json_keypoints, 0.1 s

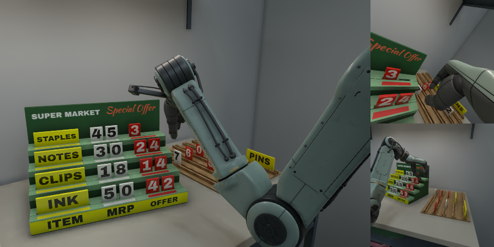R 605 146 170, 33 -9 -94, 78 -54 32, 10, tips 20 36 149, 21 77 150, 8 53 89, -14 49 79. Base. Camera -169 424 416, 90 -35 -27, -36 -93 3
{"arm": {"points": [565.4, 157.3, 282.6, 593.2, 154.6, 164.9, 616.7, 138.3, 174.7], "thumb": [19.7, 35.6, 148.8], "index": [20.9, 77.4, 149.8], "middle": [7.7, 52.5, 88.8], "ring": [-13.5, 48.6, 79.2]}, "base": [0.0, 0.0, 0.000]}

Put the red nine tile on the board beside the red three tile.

{"arm": {"points": [552.1, 120.5, 272.8, 577.3, 123.4, 154.5, 598.5, 103.4, 162.4], "thumb": [19.5, 35.2, 148.8], "index": [20.8, 77.2, 149.8], "middle": [7.7, 52.5, 89.0], "ring": [-13.5, 48.6, 79.3]}, "base": [-0.1, 0.0, 0.000]}
